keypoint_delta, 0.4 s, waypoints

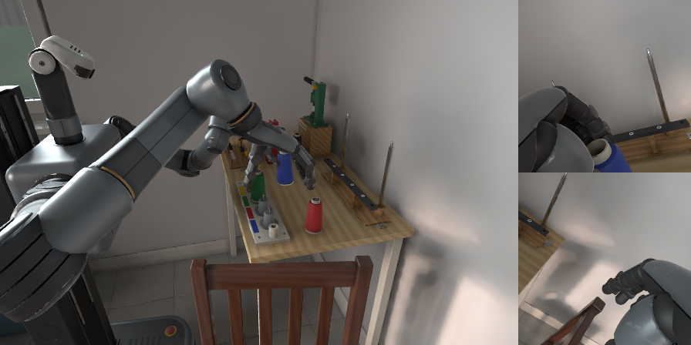R 30 313 566, 0 100 1, 99 0 13, 96, tips 17 -13 122, 29 106 123, 6 107 125, -18 107 121. L 72 418 900, 49 86 -13, -79 37 -48, 38, tips 16 -13 124, 25 -67 124, 6 -68 125, -14 -42 57. Base. Camera 628, -1 47 88, 100 2 0

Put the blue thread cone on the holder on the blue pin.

R500500500 L451528423508495502486507485t502480497i499508498m500509497r500500500
